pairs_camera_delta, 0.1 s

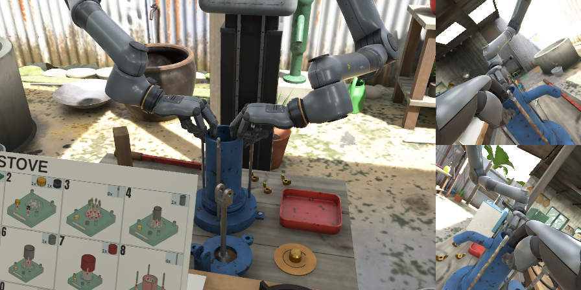R -25 -22 944, 48 78 40, 84 -28 -46, 2, tips 16 38 123, 24 57 124, 6 55 124, -13 40 58. L 56 -12 932, -46 69 56, 87 47 15, 2, tips 16 -37 122, 24 -57 124, 6 -53 124, -13 -40 59. Base. Camera 685, 0 -86 -51

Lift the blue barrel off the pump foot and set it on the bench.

R: position x=+0 y=-12 z=-6 rotation rx=+1.5 ry=+0.5 rz=-0.9 grip=-2 thumb thumb_x=+5 thumb_y=+32 thumb_z=-17 index index_x=-1 index_y=-16 index_z=-7 middle middle_x=+0 middle_y=-16 middle_z=-9 ring ring_x=+0 ring_y=+1 ring_z=-1 | L: position x=+0 y=-10 z=-4 rotation rx=+1.5 ry=+0.0 rz=+0.0 grip=-2 thumb thumb_x=+5 thumb_y=-31 thumb_z=-16 index index_x=-1 index_y=+15 index_z=-7 middle middle_x=+0 middle_y=+16 middle_z=-10 ring ring_x=+0 ring_y=-1 ring_z=-1 | base forward=+0 left=+0 turn_left=+0.0
